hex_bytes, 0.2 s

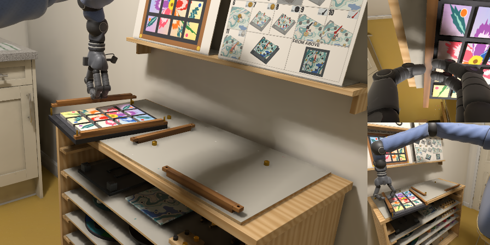R -307 419 1430, -3 100 -2, 58 0 -81, 10, tips 0 -18 159, 15 15 160, -15 15 161. Base. Camera 493, 2 33 94, 100 -7 0

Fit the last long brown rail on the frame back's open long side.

7FA80D80D800800800FFF800800800800800800800800800800800800
